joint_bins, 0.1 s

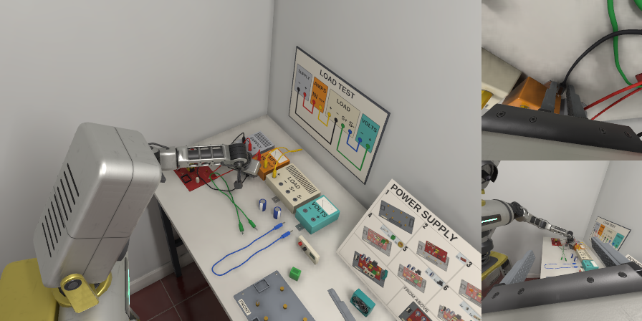R joints 51 36 -13 93 -49 87 -68, 424 -140 1271, -17 98 -7, 90 18 40, 110. L joints 29 59 -32 73 -139 69 -119, 484 565 867, 26 37 -89, -82 58 0, 20. Torso joints 474. Base. Camera 253 -402 1961, 14 68 -72, 98 -20 0

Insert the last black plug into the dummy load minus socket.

128 128 128 128 128 128 128 255 128 128 128 128 128 128 128 0 128 128 128 128
